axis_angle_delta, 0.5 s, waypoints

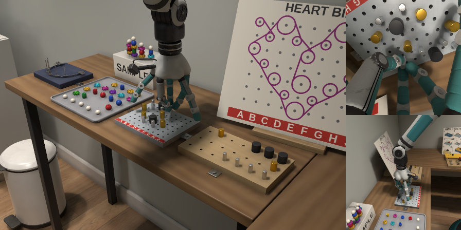R 678 53 852, 0 -1 -100, 99 17 0, 6, tips 0 -11 147, 102 -33 138, 7 8 147, -7 8 148, -102 -33 138. Base. Camera 53 -538 1280, 64 60 -47, 68 -73 -1

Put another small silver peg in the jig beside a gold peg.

position: 0.1 -0.2 -0.3; rotation: 0.77 -0.63 0.04 0.3; gripper: 0.0; thumb: 0.0 0.3 -0.2; index: 0.0 0.0 0.0; middle: -0.2 -0.3 -0.2; ring: 0.3 -0.3 -0.2; little: 0.0 0.0 0.0
base: 0.0 0.0 0.0
